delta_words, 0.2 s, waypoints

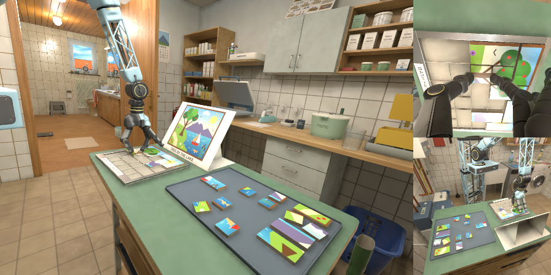R -316 317 887, 0 100 0, 72 0 70, 33, tips 0 -29 176, 30 124 157, 0 27 178, -30 120 161. Base. Camera 363, 2 26 97, 100 -8 0

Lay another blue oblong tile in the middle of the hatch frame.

R right 40 up 23 near 33 cw 13 open 1t500500500i500501500m500499500r500502497 B500500500
